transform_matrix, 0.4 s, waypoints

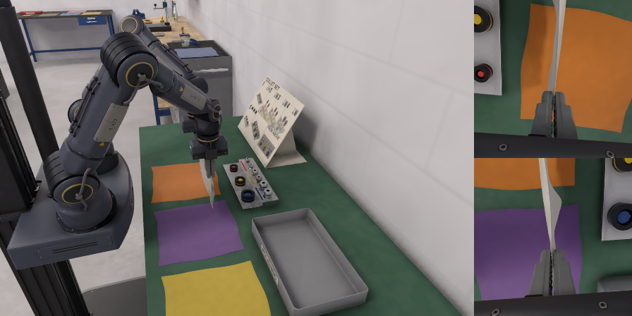R 433 -88 1011, 1 0 -100, 100 0 1, 3. L 433 100 1011, 0 0 -100, -100 1 0, 2. Base. Camera 261 -963 1596, 25 82 -51, 96 -29 0
right matrix: 0.005 1.000 0.008 0.433 1.000 -0.005 0.000 -0.088 0.000 0.008 -1.000 1.011; gripper: 0.003
left matrix: -0.007 -1.000 -0.001 0.433 -1.000 0.007 0.002 0.100 -0.002 0.001 -1.000 1.011; gripper: 0.002
base: 0.000 0.000 0.000

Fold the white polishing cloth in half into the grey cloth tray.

right matrix: 0.004 1.000 0.008 0.433 1.000 -0.004 0.001 -0.090 0.001 0.008 -1.000 1.011; gripper: 0.005
left matrix: -0.007 -1.000 -0.001 0.433 -1.000 0.007 0.003 0.099 -0.003 0.001 -1.000 1.011; gripper: 0.001
base: -0.001 -0.118 0.000
